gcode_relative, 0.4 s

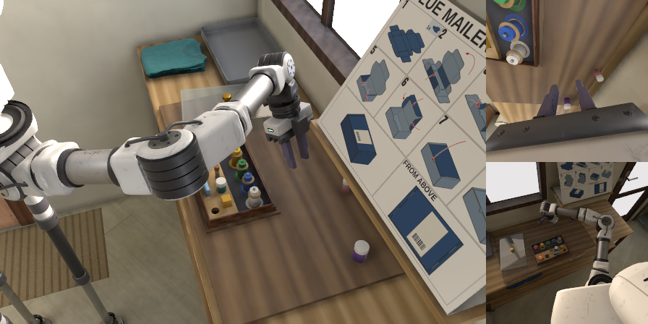R 793 162 139, 25 -25 -94, 71 71 0, 34. Base. Camera 700 -580 877, -3 70 -71, 100 2 -3

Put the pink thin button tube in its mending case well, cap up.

G91 G1 X84.9 Y3.3 Z-22.7 A-5.5 B-6.0 C10.1 S33.8
